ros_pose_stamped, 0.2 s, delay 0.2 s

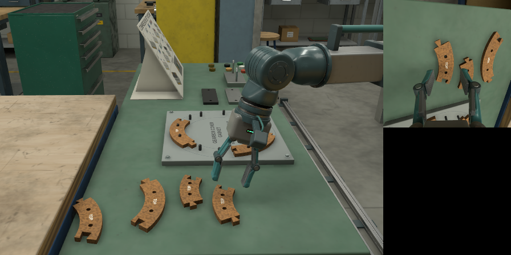R 779 220 71, 27 8 -96, 96 2 27, 52. Base. Camera 870 862 473, -2 -91 -42, -100 2 0
pose: {position: {x: 0.7787, y: 0.2200, z: 0.0709}, orientation: {x: 0.690, y: 0.710, z: 0.123, w: 0.070}}
gripper: {position: 0.0522}
base: {forward: 0.0000, left: 0.0000, turn_left: 0.000}

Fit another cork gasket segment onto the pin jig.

pose: {position: {x: 0.7936, y: 0.2206, z: 0.0319}, orientation: {x: 0.713, y: 0.701, z: 0.000, w: 0.002}}
base: {forward: 0.0000, left: -0.0003, turn_left: 0.000}
